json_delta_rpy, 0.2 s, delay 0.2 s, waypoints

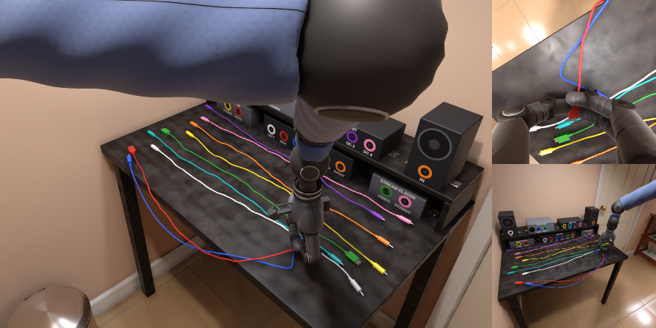R 221 -870 42, 4 -6 -100, 100 8 4, 0, tips 0 -14 158, 15 -3 155, -15 19 163. Base. Camera -411 -650 775, 80 -10 -60, -12 -99 1

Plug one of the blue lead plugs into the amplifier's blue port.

{"arm": {"position": {"x": 0.5, "y": 0.1, "z": -13.9}, "rotation": {"roll": 0.2, "pitch": 0.8, "yaw": 0.0}, "thumb": {"thumb_x": 0.0, "thumb_y": 13.3, "thumb_z": -8.8}, "index": {"index_x": 0.0, "index_y": -4.4, "index_z": -3.1}, "middle": {"middle_x": 0.0, "middle_y": -23.9, "middle_z": -15.1}}}
